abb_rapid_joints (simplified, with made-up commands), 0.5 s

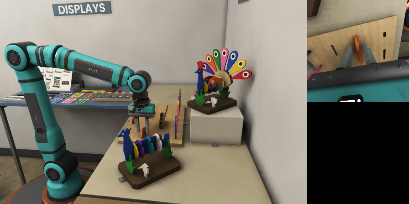R joints 27 -11 117 0 74 -93, 481 -214 898, 0 0 -100, -92 40 0, 30. Camera 332 -1068 1351, 22 91 -35, 97 -24 -4
MoveAbsJ [26.9,-11.1,117.2,-0.3,73.8,-93.3], v10, fine, tool0;
g_MoveTo 30.3;

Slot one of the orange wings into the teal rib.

MoveAbsJ [27.0,-10.9,118.0,-0.1,72.8,-93.6], v20, fine, tool0;
